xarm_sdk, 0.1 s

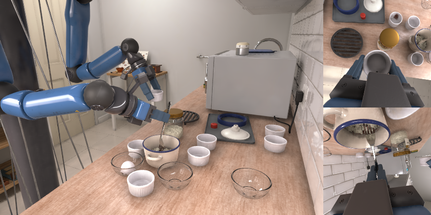R 547 36 146, 45 77 -46, -87 50 -1, 9. L 406 241 154, 50 0 -86, 0 -100 1, 71. Base. Camera 835 -553 391, -43 85 -31, 90 44 -2
right.set_servo_cartesian([547.1, 35.6, 146.2, -179.3, 62.6, -119.5])
right.set_gripper_position(81)
left.set_servo_cartesian([406.3, 240.5, 154.5, 179.5, -30.2, 0.5])
left.set_gripper_position(641)
base.move(0.0, 0.0, 0.0)

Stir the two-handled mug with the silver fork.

right.set_servo_cartesian([582.1, 21.8, 148.0, -179.5, 63.0, -119.5])
right.set_gripper_position(4)
left.set_servo_cartesian([402.9, 237.2, 156.9, 179.8, -30.5, 0.4])
left.set_gripper_position(552)
base.move(-1.1, 0.4, 0.0)
